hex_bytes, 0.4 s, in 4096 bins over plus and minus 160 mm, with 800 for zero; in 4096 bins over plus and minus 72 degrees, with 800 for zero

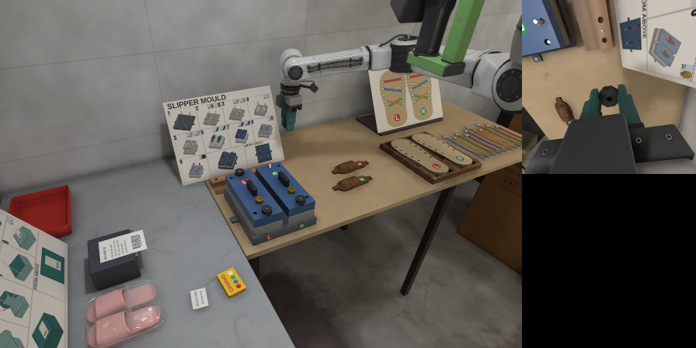R 103 559 1090, 0 100 0, -42 0 91, 29. Base. Camera 717, 1 58 81, 100 -1 0

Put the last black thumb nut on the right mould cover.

9FD6824407F88022DCC98800800800
